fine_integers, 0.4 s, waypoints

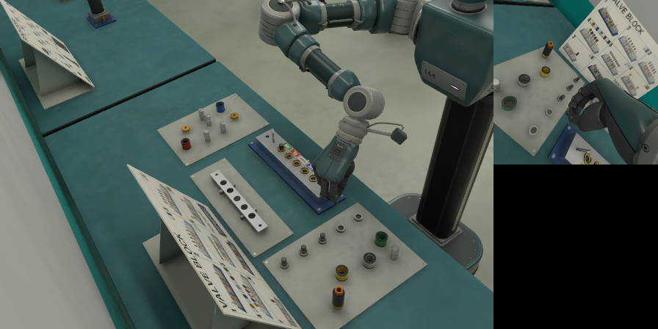R 481 64 913, 0 0 -100, 98 22 1, 3, tips 15 39 124, 23 59 125, 7 54 124, -10 41 58, -22 41 53. Base. Camera 957 576 1733, -31 -63 -71, -84 54 -11
48090,6437,91250,19648,24492,85,263,1512,3883,12399,2342,5917,12520,658,5374,12442,-993,4128,5814,-2173,4080,5316,0,0,0

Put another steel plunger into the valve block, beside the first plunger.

46080,-8754,93304,21296,23131,-15,0,1612,4513,12227,2323,5492,12363,656,5227,12362,-1000,4143,5780,-2173,4080,5216,0,-7,-2
